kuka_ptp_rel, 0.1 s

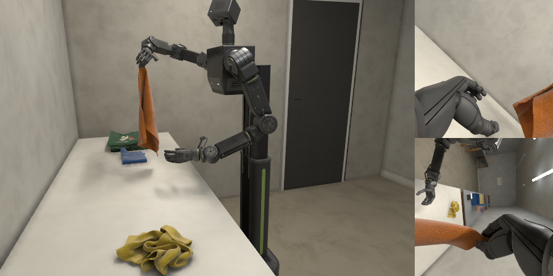R joints 118 62 -103 116 133 -38 -80, 487 -109 1382, 61 34 -72, -33 93 16, 0, tips 17 38 102, 17 52 105, 5 50 106, -11 44 102, -23 46 92. L joints -28 5 -4 96 137 -27 -49, 384 106 980, 48 -88 -4, -88 -48 0, 52, tips 12 -7 105, 18 -72 106, 3 -72 105, -10 -73 102, -23 -75 92. Torso joints 934. Base. Camera 587 1440 1372, -27 -93 -24, -96 28 -2

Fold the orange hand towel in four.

R: PTP_REL {A1 -2.09, A2 -0.08, A3 1.96, A4 -1.27, A5 2.24, A6 -2.08, A7 -5.32}
L: GRIP(52.7)
